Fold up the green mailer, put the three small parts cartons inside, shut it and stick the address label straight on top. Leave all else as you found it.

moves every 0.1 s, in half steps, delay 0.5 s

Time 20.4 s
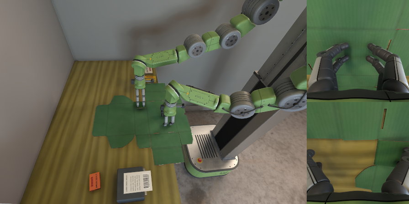C550 R488684427499600500514500401126t518399627i518603628m482603628r482400630e561599440 L532686378499600501514501401045t519531646i518470647m482468647r482530646e607624361

R563494523502510500500e573570513 L473478494
R597486505502514500500 L456478493i500503499r500500499
R611488496500520500500 L451490490i500506499r500496498
R613492488500526500500 L451502490
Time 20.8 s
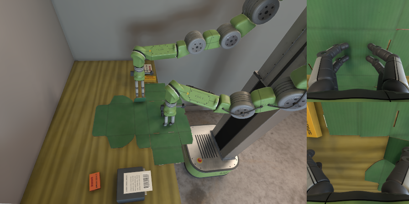C550 R486679439500600500514500401126t518399627i518603628m482602629r482400630e560598446 L532686378499600500514500401046t519531646i518469647m482468647r482530647e608624361

R610498480500532498500 L458514494r500497499
R610502473501536496500 L470520496
R612502472500538498500 L486522497i500501500
R612502472500538498500 L498522498
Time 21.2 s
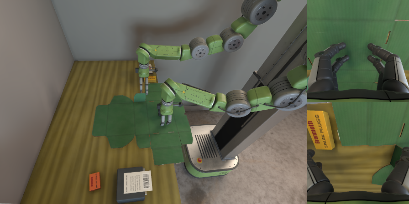C550 R499678444499600500506500400126t518399627i518603628m482600630r482400630e580612448 L525683377500600500514500401050t519531646i518465647m482469647r482534648e599620361

R612502470498538498500 L507526497
R609506467498536498500 L507532497
R604512462500536498500
R599518457501536496500e584506519 L507532497t500499500i500502500m500502500r500498500
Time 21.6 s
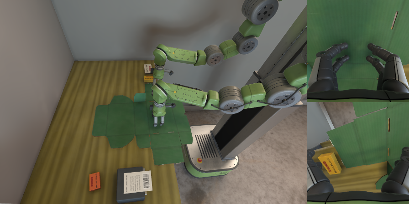C550 R523677440499600500482500402126t518399627i518603628m482600630r482400630e603620448 L517686376501600500514500401046t519531646i518469647m482469647r482531647e592617362

R599520457498534498500e578500526 Lt500495499i500507499m500508498r500492499
R599520457498534498500 Lt500491499i500513498m500513498r500487498
R601518455498534498500 Lt500489498i500515497m500515497r500484497
R596522458498532498500 Lt500491499i500513498m500509498r500488498
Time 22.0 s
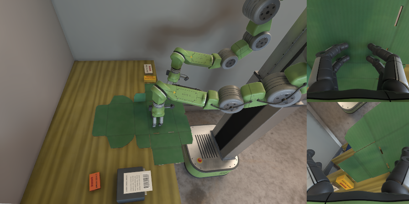C550 R547678434499600500456499410126t518399627i518603628m482600630r482400630e624623451 L516686376499600500514500401046t519531646i518469646m482470646r482531646e591617362

R589534465498530498500 Lt500494500i500504500m500500501r500498500
R573554470498524498500 Lt500498501i500496502m500494502r500505502
R553580478498514498500 Lt500499501i500493502m500492502r500507502
R526588485498506498500 Lt500500502i500492503m500491503r500507502
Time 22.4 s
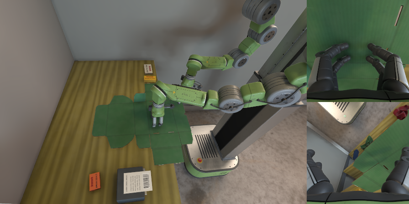C550 R568681425499600500434500425126t518399627i518603628m482600630r482400630e640623458 L516687375500600499514499401040t519529645i518473644m482478645r482525645e591617362

R484570487 Lt500500502i500492503m500491503r500508502
R464530487498502500500 Lt499500502i500492503m500491503
R475472493 Lt499500501i500492502r500506501
R488430498 Lt499501501i500492502m500491502
